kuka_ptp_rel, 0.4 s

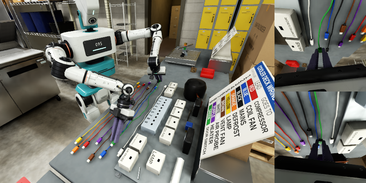R joints 92 15 -118 71 73 -88 -34, 582 -247 37, 18 -56 -81, 98 11 14, 15. L joints 104 37 -125 101 88 -97 0, 416 343 76, -16 57 -80, -89 -43 -14, 15. Torso joints 386. Base. Camera 971 -449 599, -60 58 -55, 71 71 -3

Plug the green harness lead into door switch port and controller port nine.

R: PTP_REL {A1 2.58, A2 8.56, A3 5.06, A4 7.83, A5 1.63, A6 3.87, A7 10.78}
R: GRIP(0.3)
L: PTP_REL {A1 2.48, A2 -3.19, A3 5.73, A4 0.32, A5 3.49, A6 3.21, A7 15.35}
L: GRIP(0.0)
SET_torso({t1 1.3})
